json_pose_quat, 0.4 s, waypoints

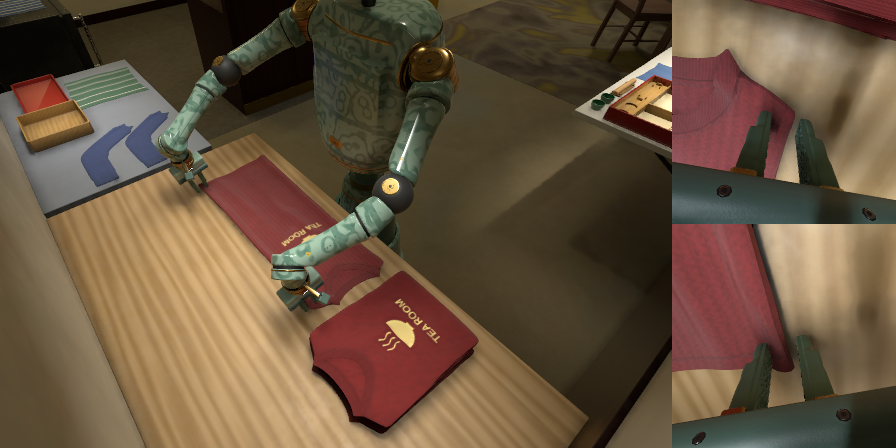R 497 -321 21, -22 -1 -98, 98 -1 -22, 24. L 492 299 19, -23 0 -97, 97 -1 -23, 24. Base. Camera 810 785 949, -44 -52 -73, -77 64 0
{"right": {"position": [0.497, -0.321, 0.021], "rotation": [0.075, -0.705, -0.701, 0.080], "gripper": 0.024}, "left": {"position": [0.492, 0.299, 0.019], "rotation": [0.081, -0.705, -0.700, 0.081], "gripper": 0.024}, "base": [0.000, 0.000, 0.000]}

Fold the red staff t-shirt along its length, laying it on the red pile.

{"right": {"position": [0.524, -0.321, 0.022], "rotation": [0.021, -0.706, -0.708, 0.021]}, "left": {"position": [0.521, 0.299, 0.019], "rotation": [0.024, -0.710, -0.703, 0.027]}}
